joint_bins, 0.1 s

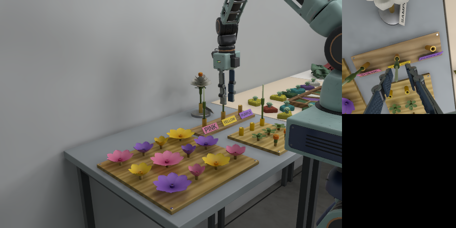R joints 4 47 -22 88 19 50 -32, 552 -188 107, -3 -2 -100, 0 -100 2, 37. Torso joints 384. Base. Camera -254 817 475, 71 -62 -32, -67 -75 -4

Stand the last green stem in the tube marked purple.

134 120 129 142 129 121 120 68 128 128 128 128
